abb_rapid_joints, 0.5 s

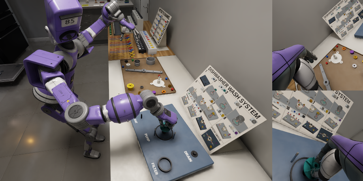R joints 101 47 -66 74 59 -65 27, 674 -307 106, 0 0 -100, 100 -3 0, 7, tips 16 29 124, 18 57 126, 6 45 63, -10 43 55. L joints 144 69 -74 126 90 -97 56, 419 238 333, 0 0 -100, -100 0 0, 96, tips 15 12 123, 21 -106 124, 4 -106 125, -13 -107 122. Torso joints 410. Base. Camera 561 -744 730, -7 74 -66, 100 9 -1
T_ROB_R: MoveAbsJ [101.4,47.2,-65.9,73.5,59.5,-64.8,27.4], vmax, fine, tool0;
T_ROB_R: g_MoveTo 6.9;
T_ROB_R: Set_thumb [16.4,28.8,124.2];
T_ROB_R: Set_index [17.5,56.7,125.7];
T_ROB_R: Set_middle [6.3,44.8,62.6];
T_ROB_R: Set_ring [-10.2,43.2,55.3];
T_ROB_L: MoveAbsJ [143.6,69.2,-73.6,125.9,90.3,-97.1,56.2], vmax, fine, tool0;
T_ROB_L: g_MoveTo 96.0;
T_ROB_L: Set_thumb [15.1,12.0,123.1];
T_ROB_L: Set_index [21.1,-105.7,124.2];
T_ROB_L: Set_middle [4.0,-106.2,125.3];
T_ROB_L: Set_ring [-12.5,-106.9,121.6];
Set_torso [410.4];
Set_base [0.0,0.0,0.0];

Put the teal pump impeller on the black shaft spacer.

T_ROB_R: MoveAbsJ [99.8,47.1,-66.0,73.4,58.7,-63.2,27.8], vmax, fine, tool0;
T_ROB_R: g_MoveTo 0.0;
T_ROB_R: Set_thumb [18.5,45.9,119.1];
T_ROB_R: Set_index [19.3,40.2,119.2];
T_ROB_R: Set_ring [-10.2,43.2,55.2];
Set_base [-0.2,0.2,0.0];
